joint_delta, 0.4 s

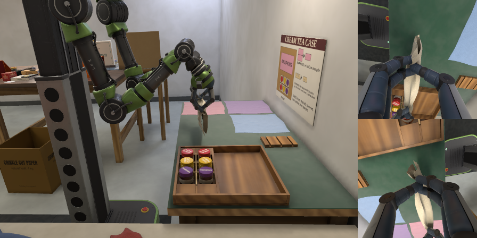R joints -13 7 123 -13 -92 -166, 513 -146 168, 0 -1 -100, -99 11 0, 0, tips 0 2 139, 12 5 142, -12 5 142. L joints -29 13 115 -21 -93 -154, 515 23 168, 0 0 -100, 100 8 0, 0, tips 0 -5 137, 12 -14 143, -12 -8 140. Torso joints 670. Base. Camera 481 -1097 487, -7 93 -35, 100 5 -5

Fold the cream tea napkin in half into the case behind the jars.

R520604390512510486500t500510494i500487492m500486492 L540595393523523474500t500494497i500514494m500512493 B500500500
